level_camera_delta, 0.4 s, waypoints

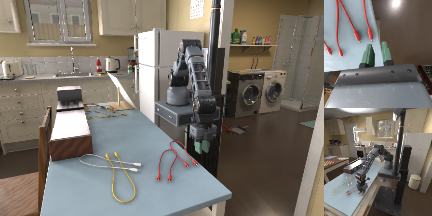R 168 399 764, 0 100 0, 92 0 38, 22. Base. Camera 472, 0 28 96, 100 -1 0

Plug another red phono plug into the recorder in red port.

R501500500500500500500 B504500485
